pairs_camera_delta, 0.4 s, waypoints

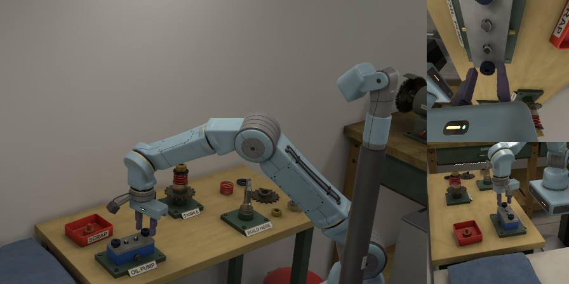R -198 228 1815, -7 92 39, -80 -29 52, 37. Base. Camera 1029, 6 -92 -40

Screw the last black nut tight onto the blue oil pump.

position x=-2 y=+6 z=-15 rotation rx=+4.3 ry=-50.7 rz=-22.0 | base forward=+0 left=+0 turn_left=+0.0
